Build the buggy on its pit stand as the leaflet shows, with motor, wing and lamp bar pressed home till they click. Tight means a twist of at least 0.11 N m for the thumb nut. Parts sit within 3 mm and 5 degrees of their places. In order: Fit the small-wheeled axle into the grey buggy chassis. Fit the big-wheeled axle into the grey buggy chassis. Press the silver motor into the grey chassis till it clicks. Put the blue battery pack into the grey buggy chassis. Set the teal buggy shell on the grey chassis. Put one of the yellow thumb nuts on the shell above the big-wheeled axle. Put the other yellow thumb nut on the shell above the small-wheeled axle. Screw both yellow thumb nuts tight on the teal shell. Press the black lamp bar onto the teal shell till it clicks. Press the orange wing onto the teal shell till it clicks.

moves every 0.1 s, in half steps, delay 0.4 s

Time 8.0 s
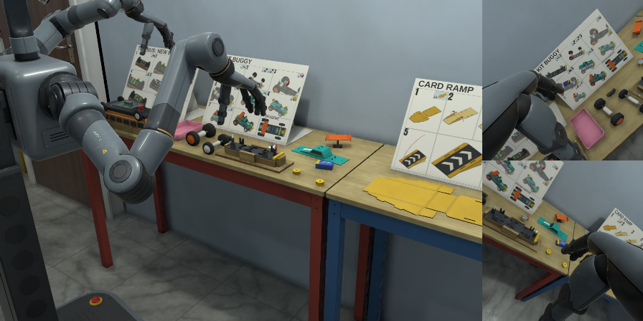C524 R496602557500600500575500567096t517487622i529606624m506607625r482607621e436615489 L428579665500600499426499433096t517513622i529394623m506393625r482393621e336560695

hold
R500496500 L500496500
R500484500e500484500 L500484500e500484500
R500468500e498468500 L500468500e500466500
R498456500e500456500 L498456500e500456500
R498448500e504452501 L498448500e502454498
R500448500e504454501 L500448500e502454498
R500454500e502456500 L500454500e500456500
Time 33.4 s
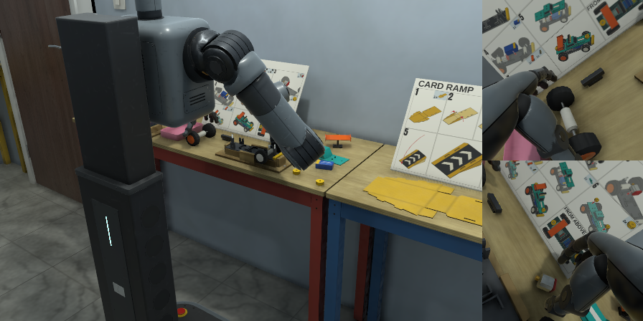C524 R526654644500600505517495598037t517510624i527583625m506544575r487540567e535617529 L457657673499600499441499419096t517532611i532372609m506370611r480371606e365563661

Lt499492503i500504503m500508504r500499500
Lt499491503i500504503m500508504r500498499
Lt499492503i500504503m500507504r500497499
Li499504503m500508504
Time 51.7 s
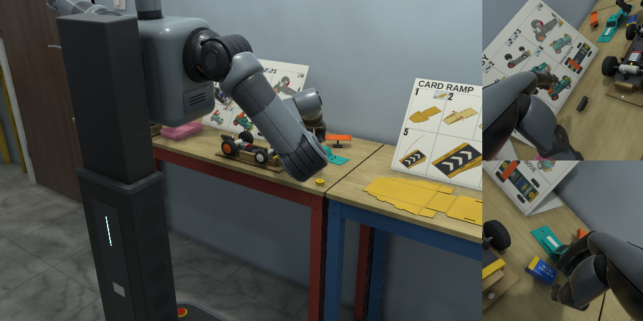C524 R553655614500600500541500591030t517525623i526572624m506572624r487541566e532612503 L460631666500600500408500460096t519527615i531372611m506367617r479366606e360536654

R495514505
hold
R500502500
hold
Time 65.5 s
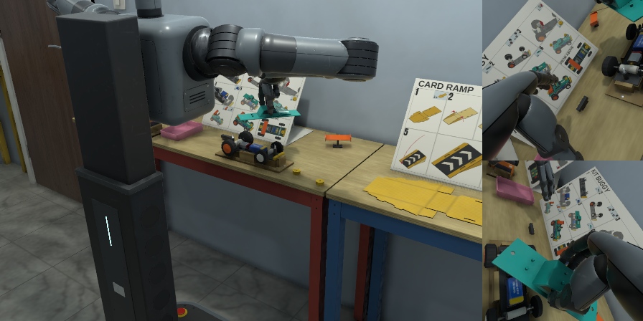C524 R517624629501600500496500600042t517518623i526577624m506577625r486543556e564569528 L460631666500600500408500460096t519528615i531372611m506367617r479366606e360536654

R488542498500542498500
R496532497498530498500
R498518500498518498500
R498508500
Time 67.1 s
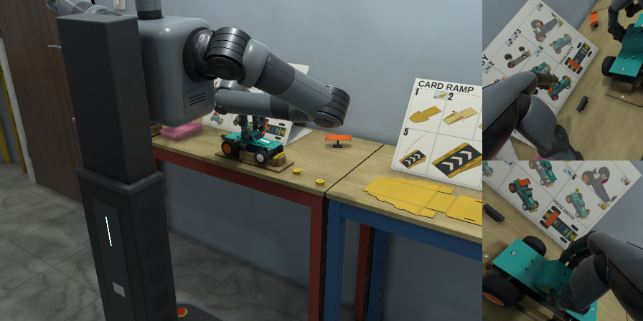C524 R507644629503600500561499579042t517518623i526577624m506577625r486543556e554595543 L460631666500600500408500460096t519528615i531372611m506367617r479366606e360536654

R500502498500502500500t503520496i499491499m500489497
R500502500500504500500t501507499i500497500m500496499
R500502500t500499500i500501500m500501500
Rt500499500i500501500m500501500
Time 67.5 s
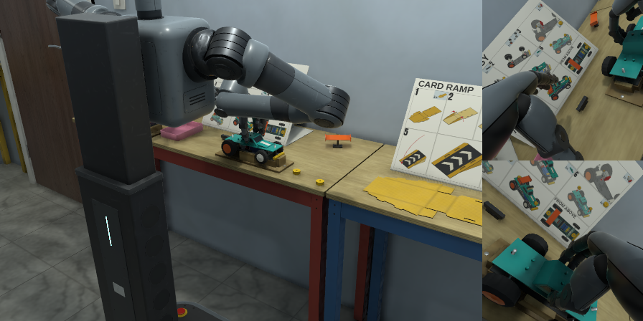C524 R507646629503600500561499579042t517518623i526577624m506577625r486543556e553595543 L460631666500600500408500460096t519528615i531372611m506367617r479366606e360536654

Rt500499500i500502500m500502500
Rt500498500i500502500m500502500
Rt500493500i501505500m500505500r500499502
Rt500492500i501506500m500505500r500499505
Rt500495500i500503500r500499505
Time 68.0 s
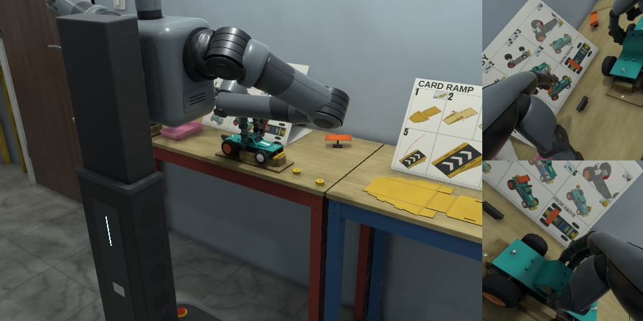C524 R507646629503600500562499578046t517516623i526579625m506579625r486543556e553596543 L460631666500600500408500460096t519528615i531372611m506367617r479366606e360536654

Rr500499505
Rr500499505 Li500502501
Rr500499504 Lt499497501i499506504m500504502r501509506
Rr500499503 Lt499492504i499513508m500513505r505547514
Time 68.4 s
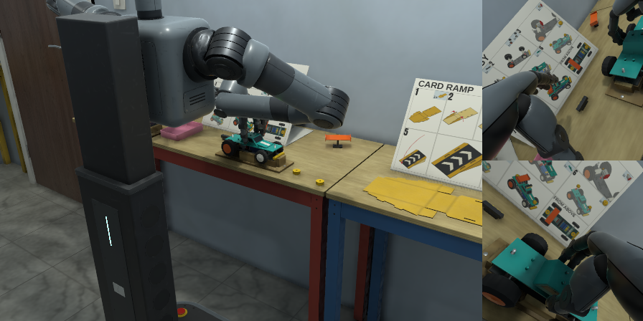C524 R507646629503600500562499578058t516509623i527584625m506584625r487542560e553596543 L460631666500600500408500460096t519528615i531372611m506367617r479366606e360536654

Lt499487506i498517510m500520507r507584491
Lt499488505i498515507m500520505r506576459
Li499509504m500513503r503541453
hold
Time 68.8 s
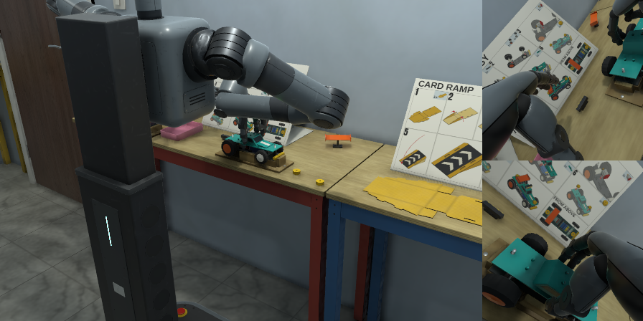C524 R507646629503600500562499578060t516508623i527584625m506584625r487541566e553596543 L460631666500600500408500460096t518526616i531376614m506370618r480373611e360536654

hold
Lr500500494
hold
hold
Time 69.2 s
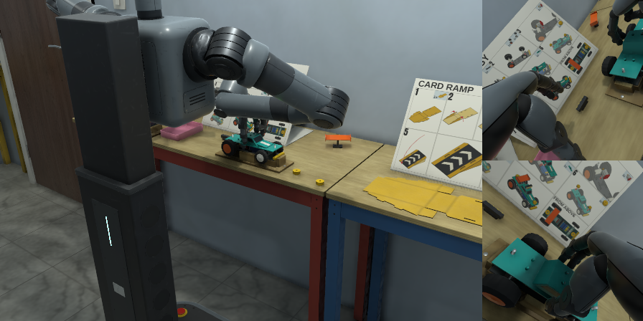C524 R507646629503600500562499578060t516508623i527584625m506584625r487540567e553596543 L460631666500600500408500460096t517514621i529393623m506392624r487460575e360536654

hold
Lr500500499
hold
hold
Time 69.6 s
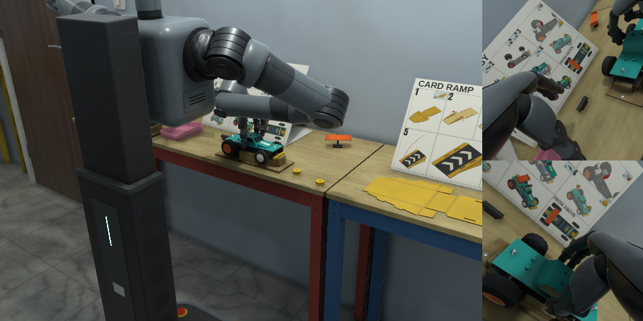C524 R507646629503600500562499578060t516508623i527584625m506584625r487540567e553596543 L460631666500600500408500460096t517513622i529394623m506393625r487460567e360536654

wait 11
R500492500 L514500488500502500500t500495502i499505501m500502500
R500482500 L528498474500504500500t500489502i499511501m500507500e531488523
R502470500 L547496461500506500500t500486502i499514501m500512500e555480535
R507464497 L563492447500508500500t500489500i499512500m500512500e576474542
R524466490500494500500 L580492431500510500500t500491500i499510500m500512500e602476548
R545470483500488502500 L592490419500510500500t500492500i500504500m500511500e622480547
